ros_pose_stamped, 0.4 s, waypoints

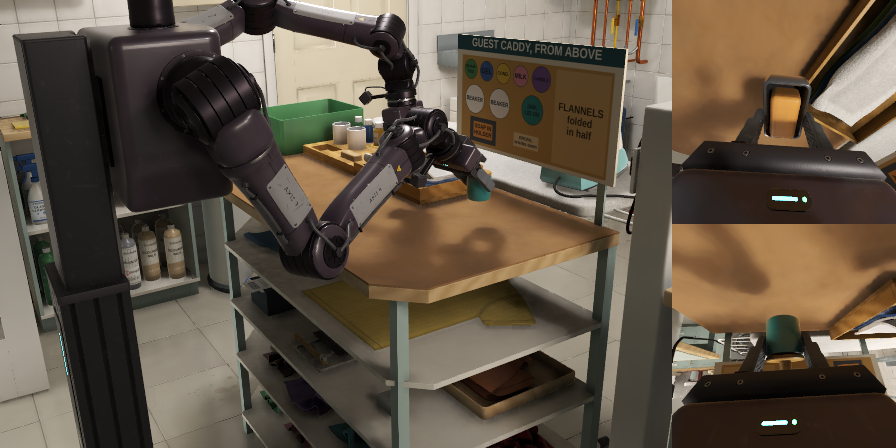R 677 -58 93, 71 12 -69, -16 99 0, 49. L 627 122 115, 7 -12 -99, 88 47 0, 56. Base. Camera -238 -1180 528, 43 84 -34, 88 -47 -4
right_pose: {position: {x: 0.6773, y: -0.0585, z: 0.0927}, orientation: {x: -0.075, y: 0.916, z: 0.031, w: 0.392}}
right_gripper: {position: 0.0491}
left_pose: {position: {x: 0.6267, y: 0.1222, z: 0.1149}, orientation: {x: 0.513, y: 0.856, z: -0.033, w: 0.059}}
left_gripper: {position: 0.0557}
base: {forward: 0.0000, left: 0.0000, turn_left: 0.000}

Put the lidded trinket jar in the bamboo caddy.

right_pose: {position: {x: 0.6839, y: -0.0670, z: 0.1129}, orientation: {x: -0.042, y: 0.919, z: 0.018, w: 0.391}}
right_gripper: {position: 0.0462}
left_pose: {position: {x: 0.6244, y: 0.1088, z: 0.1160}, orientation: {x: 0.623, y: 0.779, z: -0.042, w: 0.053}}
left_gripper: {position: 0.0528}
base: {forward: 0.0000, left: 0.0001, turn_left: 0.000}
